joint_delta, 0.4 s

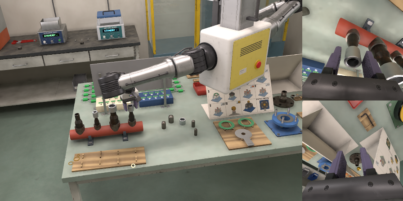R joints 8 109 -23 137 -87 66 9, 299 -420 338, 0 0 -100, 52 -85 0, 34. L joints 73 71 -99 118 72 -70 35, 402 362 186, 0 0 -100, 26 97 0, 49. Torso joints 469. Base. Camera -836 1116 1045, 70 -51 -50, -61 -79 -6

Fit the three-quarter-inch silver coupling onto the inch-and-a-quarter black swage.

R501502498499501499498500 L542504544589538417574506 B500500500
